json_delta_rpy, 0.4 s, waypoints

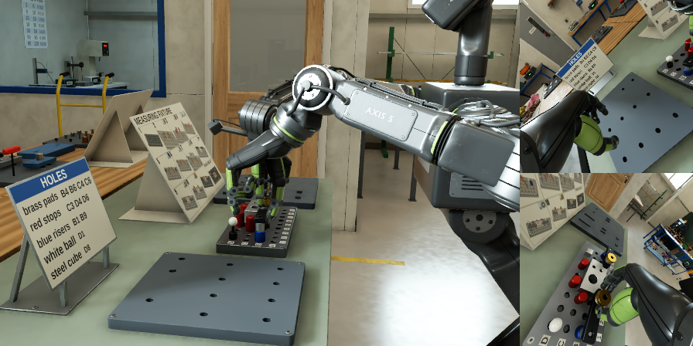R 450 65 85, 0 0 -100, -14 -99 0, 32, tips 15 23 124, 24 70 125, 6 70 125, -10 43 56, -22 42 51. L 423 386 156, 0 0 -100, -99 17 0, 28, tips 15 -17 124, 15 -77 125, 6 -43 75, -10 -40 66, -22 -39 60. Base. Camera 296 1172 399, 14 -96 -22, -99 -15 2

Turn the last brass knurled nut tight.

{"right": {"position": {"x": -0.5, "y": 0.5, "z": 0.5}, "rotation": {"roll": 0.1, "pitch": -0.1, "yaw": 50.9}, "grip": 0.36, "thumb": {"thumb_x": 0.1, "thumb_y": -0.4, "thumb_z": 0.0}, "index": {"index_x": 0.0, "index_y": 1.7, "index_z": 0.0}, "middle": {"middle_x": 0.0, "middle_y": 1.5, "middle_z": 0.0}, "ring": {"ring_x": 0.1, "ring_y": -2.1, "ring_z": 6.0}, "little": {"little_x": 1.0, "little_y": -2.7, "little_z": 5.3}}, "left": {"position": {"x": 0.0, "y": -0.6, "z": -0.1}, "rotation": {"roll": 0.1, "pitch": 0.0, "yaw": 0.0}, "thumb": {"thumb_x": 0.0, "thumb_y": 0.3, "thumb_z": -0.1}, "index": {"index_x": 0.1, "index_y": -0.9, "index_z": -0.4}, "middle": {"middle_x": 0.0, "middle_y": 0.0, "middle_z": 0.1}, "ring": {"ring_x": 0.0, "ring_y": 0.1, "ring_z": 0.0}, "little": {"little_x": 0.2, "little_y": -0.1, "little_z": 0.0}}, "base": {"forward": 0.0, "left": -0.1, "turn_left": 0.0}}
